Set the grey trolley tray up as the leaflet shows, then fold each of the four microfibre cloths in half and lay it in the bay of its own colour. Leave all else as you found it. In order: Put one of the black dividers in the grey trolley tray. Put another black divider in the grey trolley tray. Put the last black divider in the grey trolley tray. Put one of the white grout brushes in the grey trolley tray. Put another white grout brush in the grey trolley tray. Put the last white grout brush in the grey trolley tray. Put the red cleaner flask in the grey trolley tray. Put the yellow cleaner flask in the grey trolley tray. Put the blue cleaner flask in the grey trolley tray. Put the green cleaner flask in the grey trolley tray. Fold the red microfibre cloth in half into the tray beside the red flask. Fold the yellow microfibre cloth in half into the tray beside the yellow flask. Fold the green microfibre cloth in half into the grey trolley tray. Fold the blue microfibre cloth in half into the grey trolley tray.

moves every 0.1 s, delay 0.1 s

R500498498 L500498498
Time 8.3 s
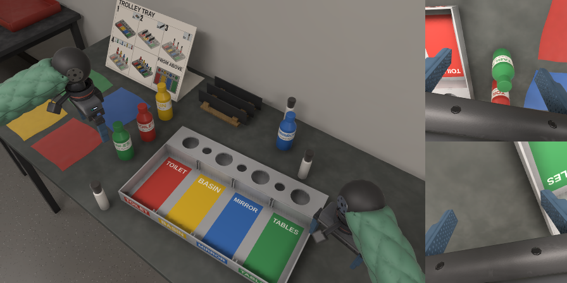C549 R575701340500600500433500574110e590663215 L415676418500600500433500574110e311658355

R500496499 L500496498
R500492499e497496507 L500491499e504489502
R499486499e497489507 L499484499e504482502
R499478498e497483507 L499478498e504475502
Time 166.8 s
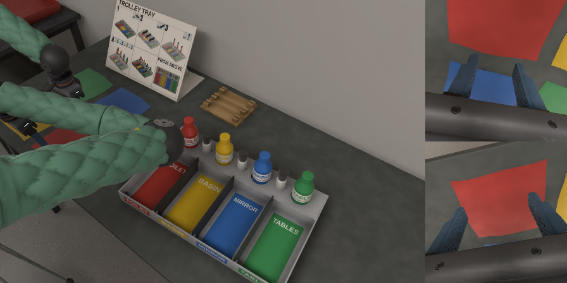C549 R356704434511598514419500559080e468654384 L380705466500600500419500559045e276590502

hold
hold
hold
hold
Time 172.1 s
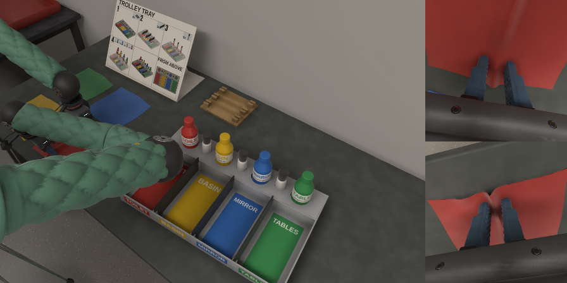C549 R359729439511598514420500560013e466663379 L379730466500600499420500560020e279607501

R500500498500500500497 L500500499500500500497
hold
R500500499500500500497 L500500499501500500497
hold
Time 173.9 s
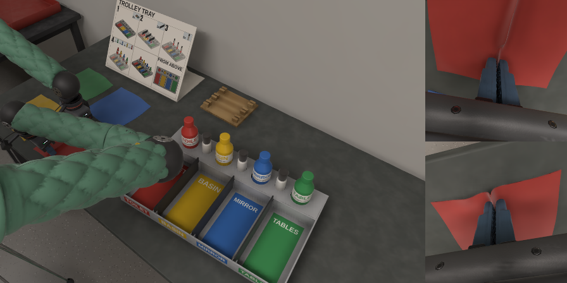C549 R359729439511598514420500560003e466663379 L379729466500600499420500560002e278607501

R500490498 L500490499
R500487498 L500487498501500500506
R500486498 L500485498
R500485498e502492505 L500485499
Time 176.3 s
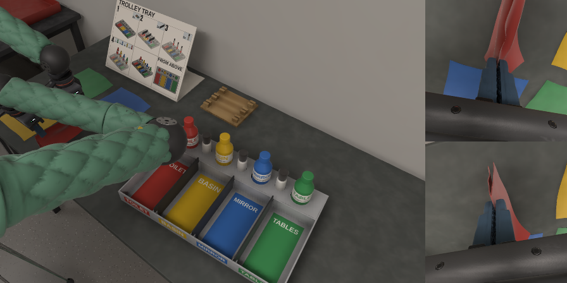C549 R359705439511598514420500560002e469653385 L379705466500600500420500560003e271595501

hold
hold
hold
hold
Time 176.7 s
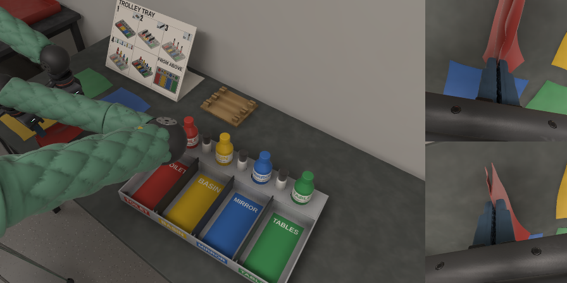C549 R359705439511598514420500560002e469653385 L379705466500600500420500560003e271595501

hold
hold
hold
hold
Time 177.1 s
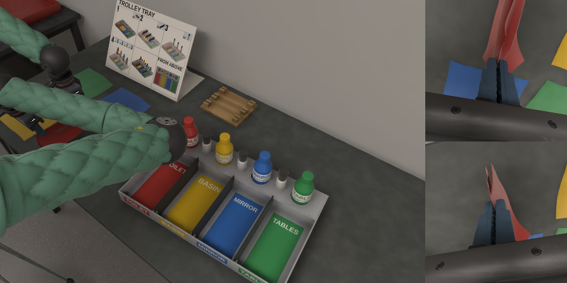C549 R359705439511598514420500560002e469653385 L379705466500600500420500560003e271595501

hold
hold
hold
hold
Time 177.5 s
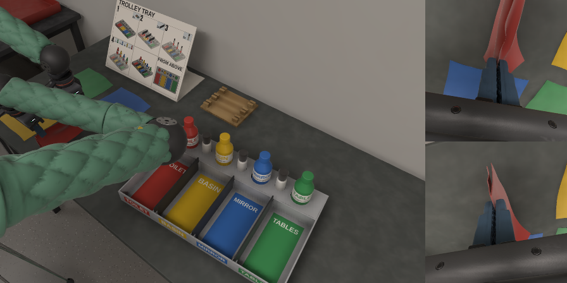C549 R359705439511598514420500560002e469653385 L379705466500600500420500560003e271595501

hold
R508499495 L509499495
R518499490 L518499491e525503503
R529500485500499500500 L528500486500499500500e535503504
R535500483 L533500483e540505503
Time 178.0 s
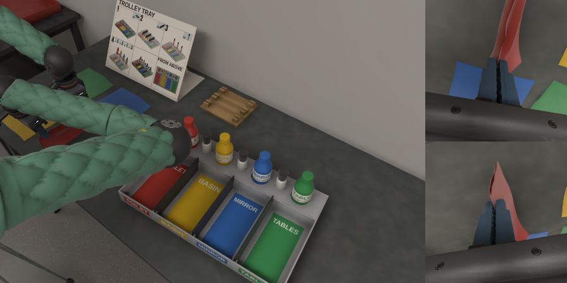C549 R365705436511598514420500559002e475652379 L386705463500600500420500559003e280595502

R536500482500499500500 L535499482500499500500e541507502
R536500481500499500500 L535499482500499500500e542506501
R535500482500499500500 L534500483
R536500482500499500500 L535500483500499499500
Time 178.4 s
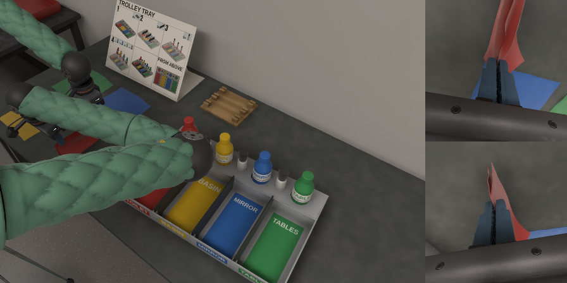C549 R381705429510598514419500558002e488649367 L401706456499600499419500558003e297597503

R536500482e529489466 L535500482500498500500
R537499481500499500500e529487465 L536500482
R538499481e527488463 L537500482501499500500
R537500481499498500500e525489462 L535500482501499499500
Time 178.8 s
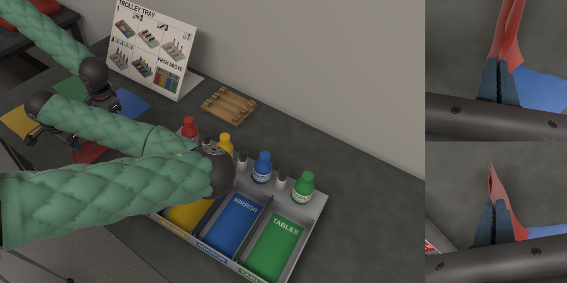C549 R396706422510598515418500557002e499645352 L416706449499600500418500557003e314600501

R536500481e523488462 L535499482500499499500
R536501481e522489460 L535500482500499500500
R536501482500499500500e520488460 L535500483500498500500
R537500482e520486458 L535500483
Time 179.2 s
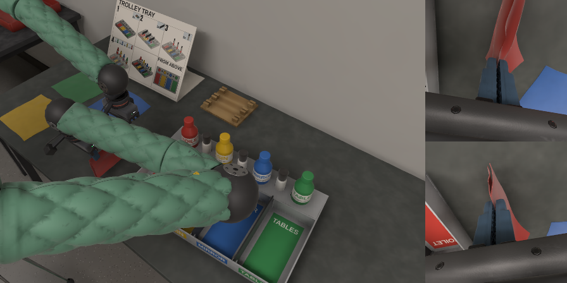C549 R412706414510599514417500555002e509640335 L431707442499600500417499555003e329602497

R536499482500499500500e518485459 L535500483500499499500
R534500483500499499500e515488461 L533499484
R528500486500499499500e512489467 L528499486500499499500
R521499489 L520499490
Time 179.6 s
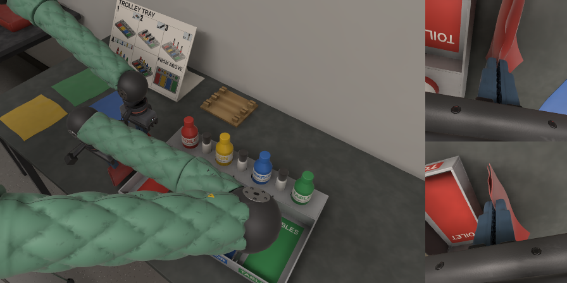C549 R427707407510598515416500554002e515634319 L445707436500600500416500554003e343604493

R510498495 L509500495
L502499499
hold
R498499500
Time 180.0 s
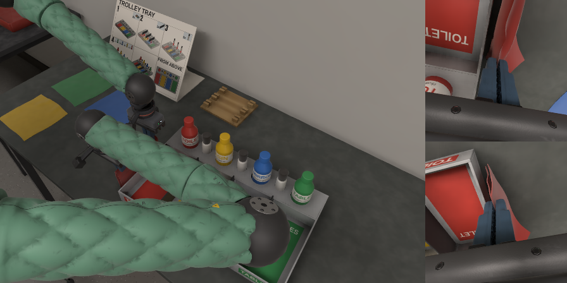C549 R430707406510598514416501554002e516633316 L448707435500600499416500554003e346605492

hold
L499499499
hold
R498499500
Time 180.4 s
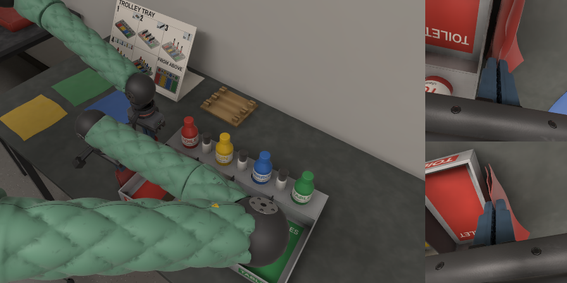C549 R430707406510598514416501554002e516633316 L448707434500600499416500554003e346605492

R497499500
hold
hold
hold
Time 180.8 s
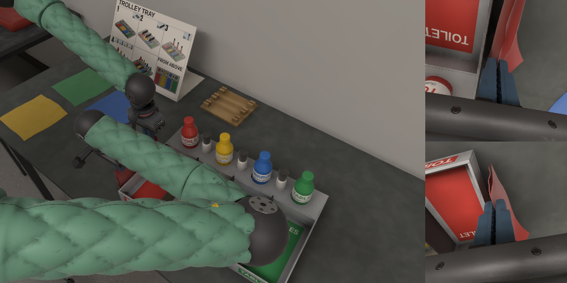C549 R429707406510598514416501554002e516633316 L448707435500600499416500554003e346605492

hold
hold
hold
hold
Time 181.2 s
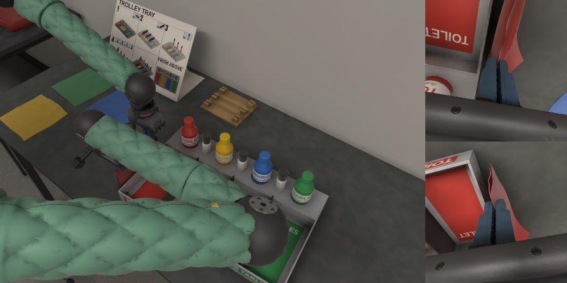C549 R429707406510598514416501554002e516633316 L448707434500600499416500554003e346605492

hold
hold
hold
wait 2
R501500498501499501500 L501500498
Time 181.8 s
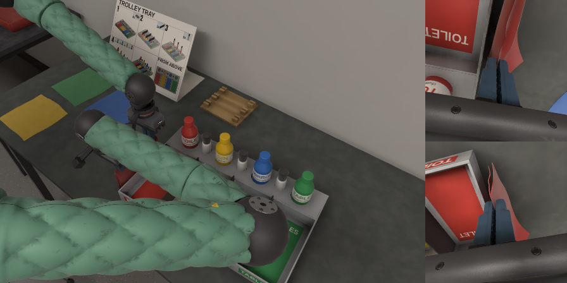C549 R429707406510598514416501554002e516633316 L448707435500600499416500554003e346605492

R505502496 L504502496501500501500
R508504493501500501500 L508504493
R510505492501500501500 L511505492501500502500e521504490
R511506492501500502500 L511505493e520505490
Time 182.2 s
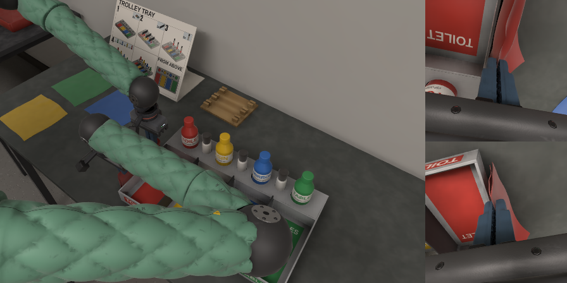C549 R433709404508598516416498554002e517633309 L452710432498600500416498554003e351606489

R511505492 L511504492502500501500e518509490
R511505492501500501500 L510506493502500501500e517510490
R510506492501500501500 L510506492501500501500e520510488
R510506492501500502500 L511505492501500502500e520507488
